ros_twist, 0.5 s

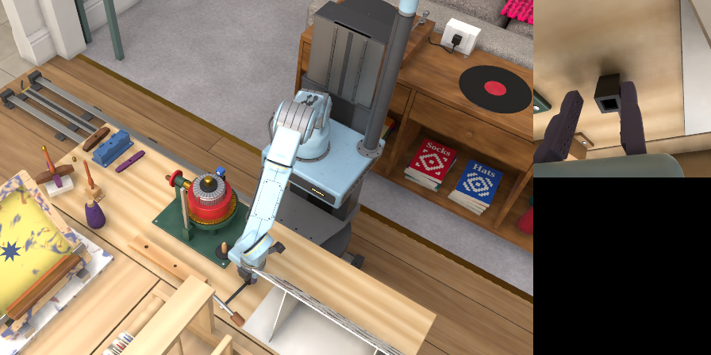R 604 169 26, 0 0 -100, 9 100 0, 40. Base. Camera 1235 607 1423, -53 -35 -77, -58 81 4

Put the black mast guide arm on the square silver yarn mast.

twist: {linear: {x: 0.000, y: -0.001, z: 0.000}, angular: {x: 0.00, y: 0.00, z: 0.00}}
gripper: {position: 0.000}
cmd_vel: {linear: {x: 0.000, y: 0.000}, angular: {z: 0.000}}
